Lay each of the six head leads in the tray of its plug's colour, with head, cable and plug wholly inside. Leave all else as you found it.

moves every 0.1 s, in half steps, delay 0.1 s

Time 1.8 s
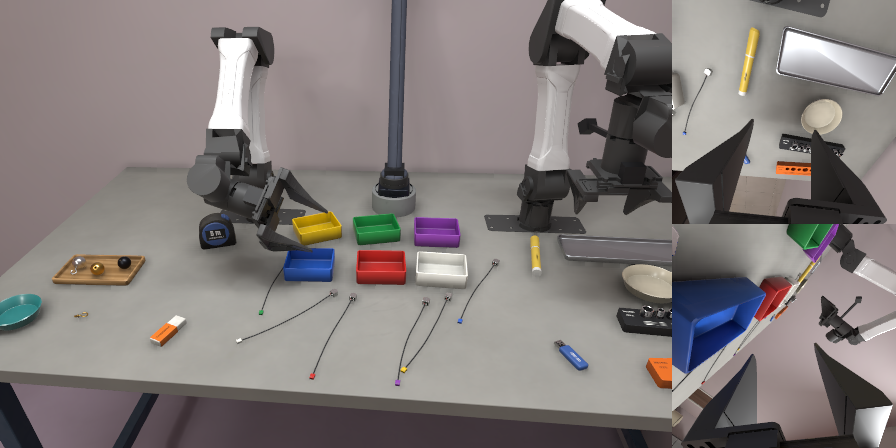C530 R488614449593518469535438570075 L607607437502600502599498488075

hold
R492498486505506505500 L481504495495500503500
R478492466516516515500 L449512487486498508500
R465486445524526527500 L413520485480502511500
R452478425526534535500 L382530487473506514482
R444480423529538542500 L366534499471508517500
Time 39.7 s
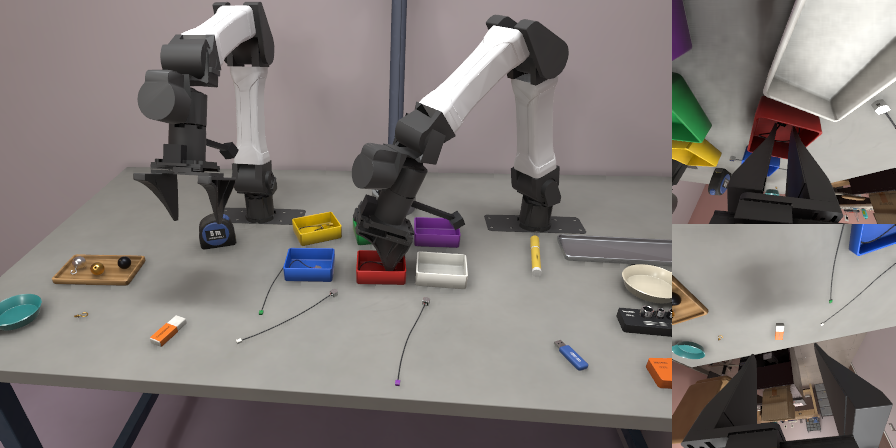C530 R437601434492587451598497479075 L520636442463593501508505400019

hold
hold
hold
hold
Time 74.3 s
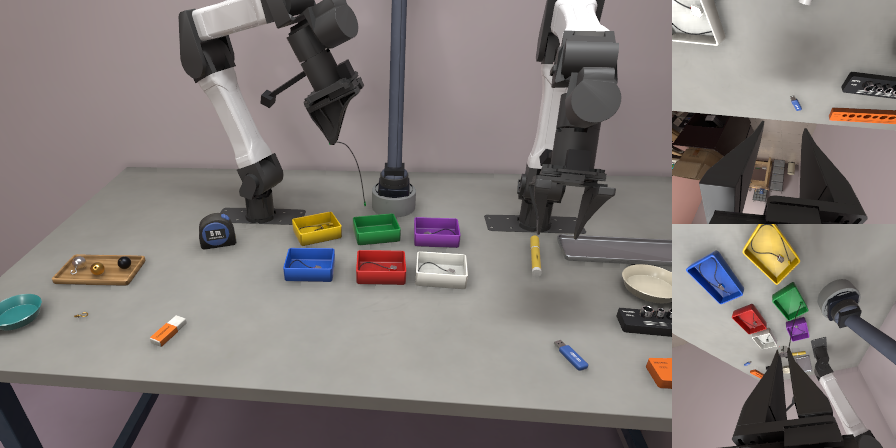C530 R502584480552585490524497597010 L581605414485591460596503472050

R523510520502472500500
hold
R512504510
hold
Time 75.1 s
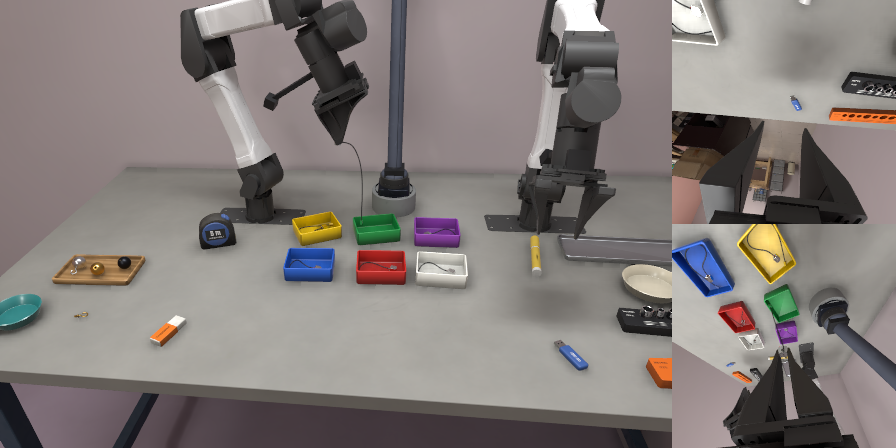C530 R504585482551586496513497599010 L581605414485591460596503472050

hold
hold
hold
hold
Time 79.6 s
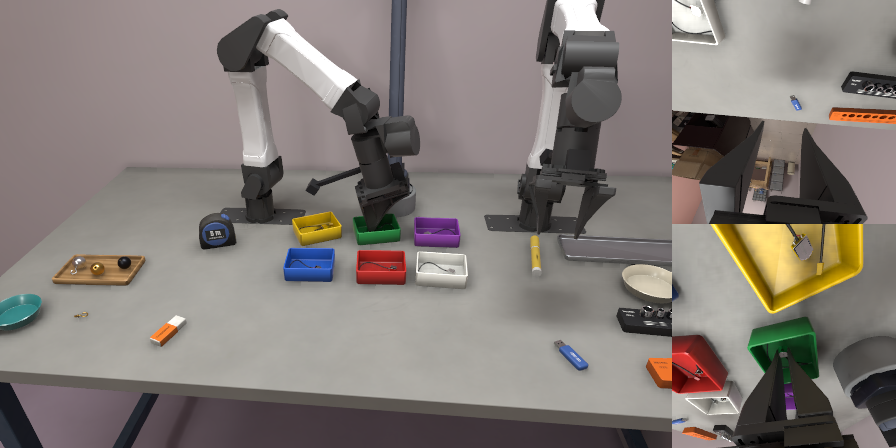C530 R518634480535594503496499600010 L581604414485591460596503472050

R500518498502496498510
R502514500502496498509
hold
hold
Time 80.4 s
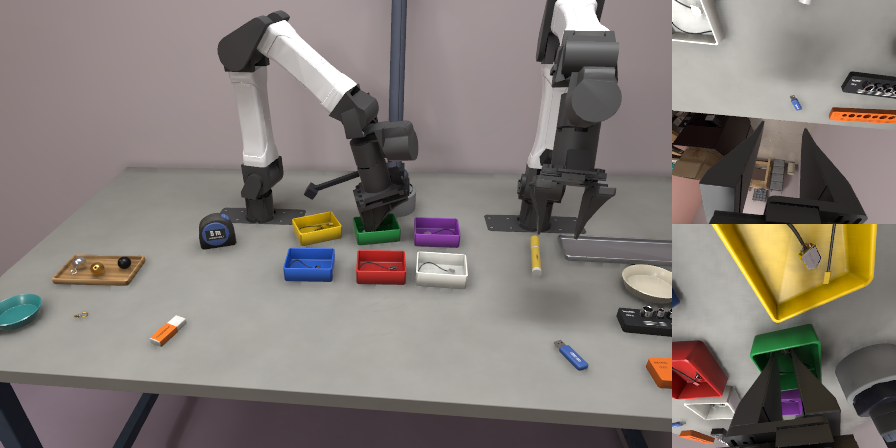C530 R518635480535594502495499600019 L581604414485591460596503472050

R481426505505500505500
R474390497506504503500
R473366483500512498504
R463384469497526495500
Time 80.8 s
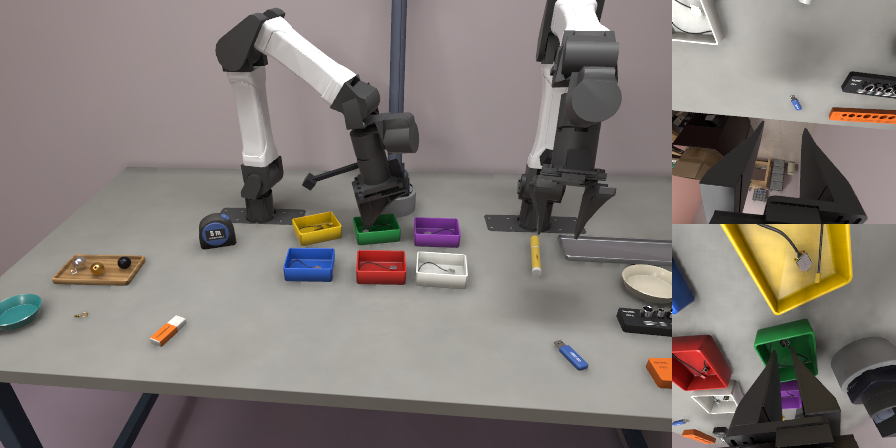C530 R517628479533594503496498600019 L581604414485591460596503472050

R444422462498538500505
R424464460499550504500
R414484456501558506500
R415486453498562502500
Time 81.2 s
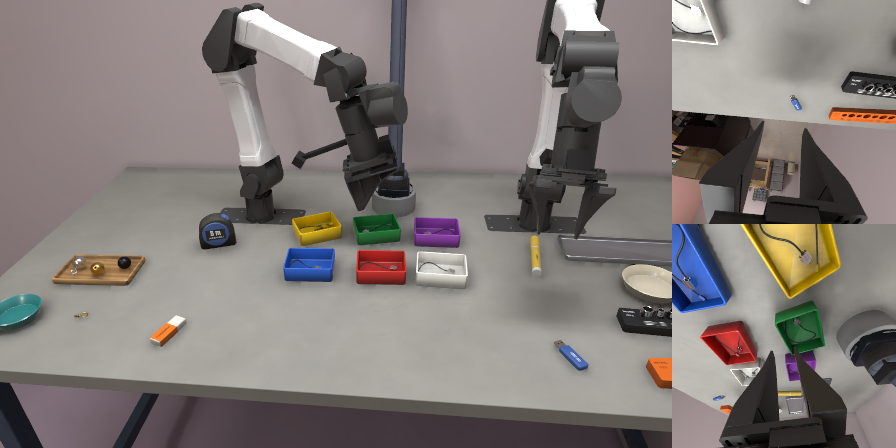C530 R512616473537593495512500599026 L581604414485591460596503472050

R413490452498564502505
R415490453498564502500
R419488451498562500503
R421486452498560500500
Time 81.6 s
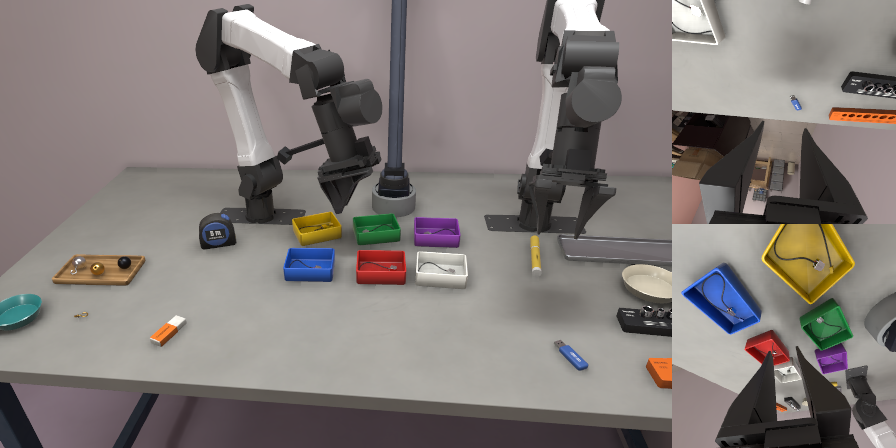C530 R502613464537591483540501592034 L581604414485591460596503472050

R421484452498558498503
R423480452496558497500
R426472448495558495500
R429464443491558492500
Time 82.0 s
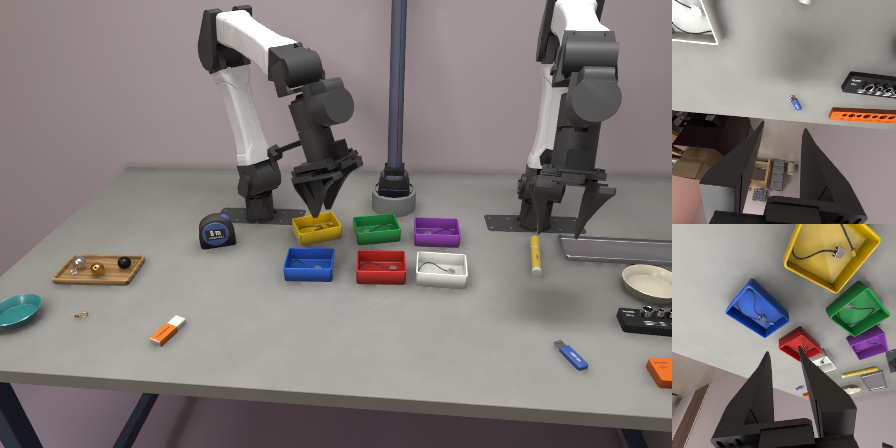C530 R493610456534590473561501579037 L581604414485591460596503472050

R432456437490558490505
R435454430488558490500
R436454426486558489503
R436460424488558490500
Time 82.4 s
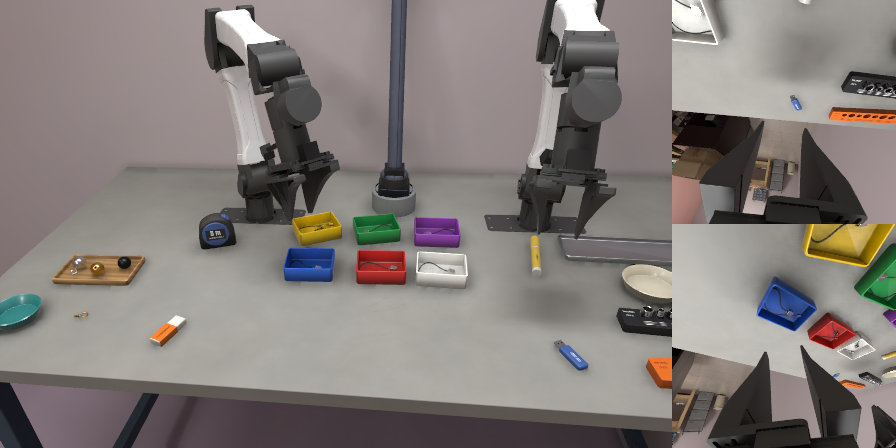C530 R482607447527588461582500557045 L581604414485591460596503472050

R435466421488558490503
R433468419488558490500
R433468421487558492500
R432466425487556492500
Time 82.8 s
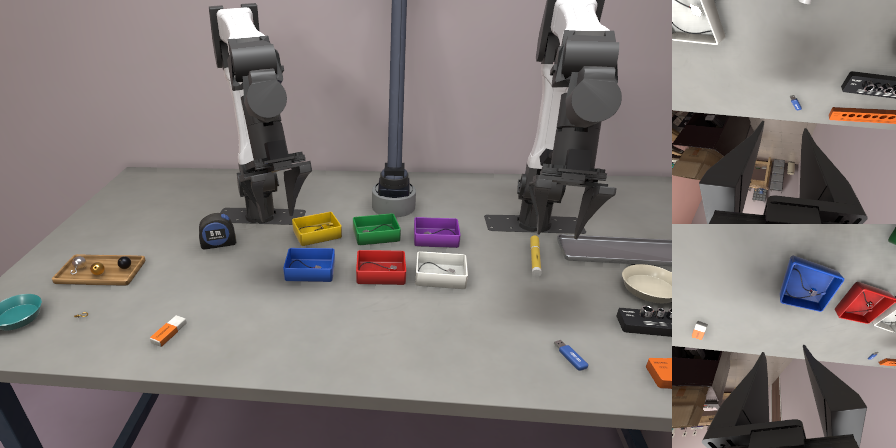C530 R471603438519586452594498533048 L581604414485591460596503472050

R437466432489550494500
R453472445489538496500
R470478460490524498503
R486486473492514499500
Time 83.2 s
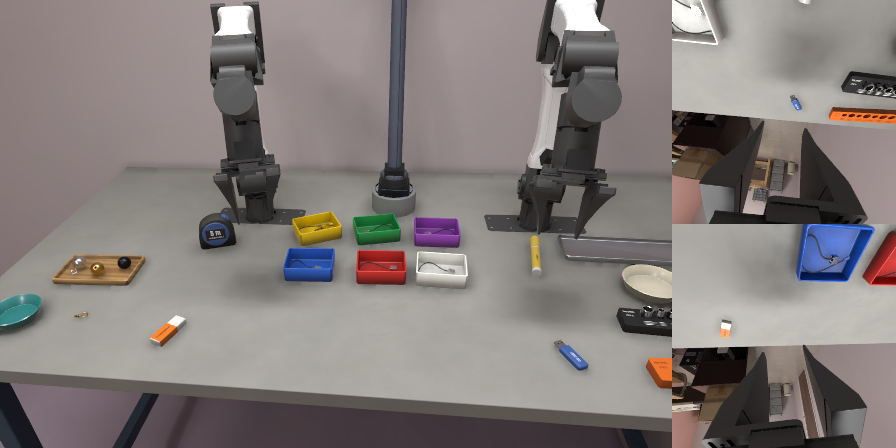C530 R463600431511584447599496513048 L581604414485591460596503472050

hold
hold
hold
hold
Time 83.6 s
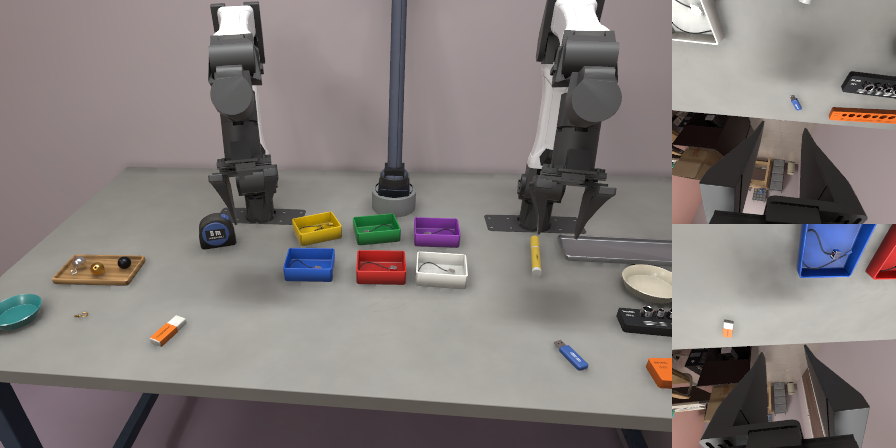C530 R463600431510584447599495511051 L581604414485591460596503472050

hold
hold
hold
hold
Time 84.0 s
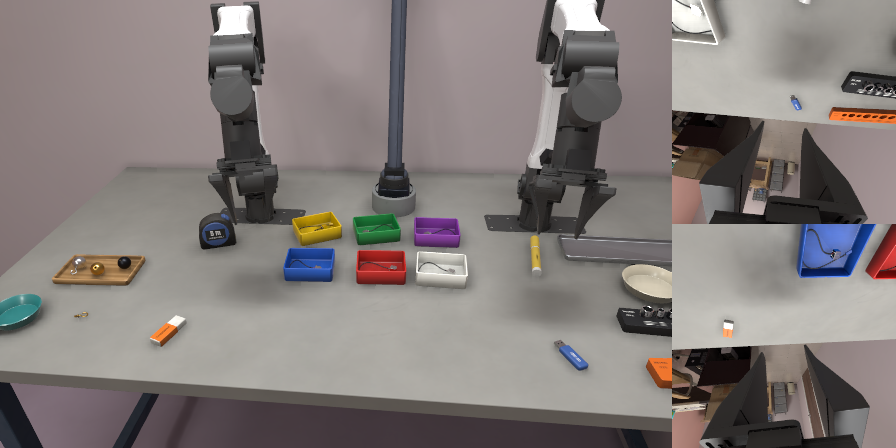C530 R463600431510584447599495511051 L581604414485591460596503472050

done
